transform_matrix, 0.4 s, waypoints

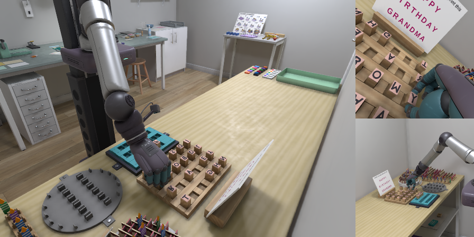R 708 -241 39, 0 0 -100, 100 4 0, 7, tips 15 31 124, 15 61 125, 6 43 73, -10 40 65, -21 39 58. Camera 1024 -537 503, -55 66 -51, 76 65 2
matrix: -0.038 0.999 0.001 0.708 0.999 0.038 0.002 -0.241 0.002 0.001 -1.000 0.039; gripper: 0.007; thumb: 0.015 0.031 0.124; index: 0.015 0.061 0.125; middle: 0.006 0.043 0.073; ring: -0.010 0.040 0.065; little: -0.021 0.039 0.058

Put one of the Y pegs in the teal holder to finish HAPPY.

matrix: -0.038 0.999 0.001 0.708 0.999 0.038 0.002 -0.241 0.002 0.001 -1.000 0.063; gripper: 0.000; thumb: 0.020 0.070 0.105; index: 0.023 0.023 0.103; middle: 0.006 0.043 0.069; ring: -0.010 0.040 0.060; little: -0.020 0.039 0.054
